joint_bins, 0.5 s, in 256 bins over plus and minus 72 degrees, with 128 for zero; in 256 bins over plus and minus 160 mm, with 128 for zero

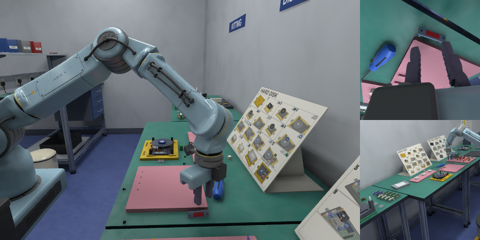R joints 77 54 -41 85 22 67 -7, -47 -581 886, 1 0 -100, -64 77 -1, 30. Torso joints 503. Base. Camera -508 -496 1219, 96 -3 -29, -3 -100 0

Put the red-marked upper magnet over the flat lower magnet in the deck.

135 130 131 124 131 138 131 238 128 128 128 128
